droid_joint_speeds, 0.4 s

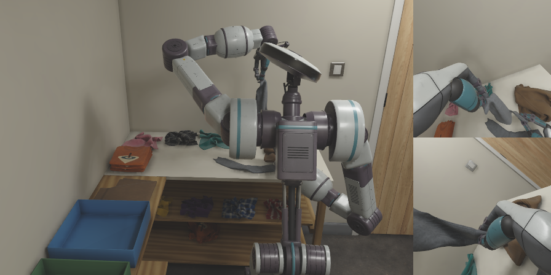R joints 32 22 -43 125 -50 -54 151, 655 9 958, 78 63 -2, 63 -78 1, 0, tips 20 47 154, 30 63 155, 5 60 154. L joints 149 39 -93 114 83 -95 87, 661 78 1298, 0 0 -100, -97 -26 0, 0, tips 19 -52 152, 33 -65 155, 6 -60 153. Torso joints 448. Base. Camera -1295 239 1815, 91 6 -41, 6 -100 0

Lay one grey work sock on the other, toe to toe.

[0.20, 0.26, -0.02, 0.25, 0.72, -0.25, -0.51, 1.00, 0.000, 0.000, 0.000, 0.000, 0.000, 0.000, 0.000, 0.000, 0.000, -0.02, 0.19, -0.04, 0.14, -0.05, 0.11, -0.15, 1.00, 0.000, 0.000, 0.000, 0.000, 0.000, 0.000, 0.000, 0.000, 0.000, 0.001, 0.000, 0.000, 0.000]
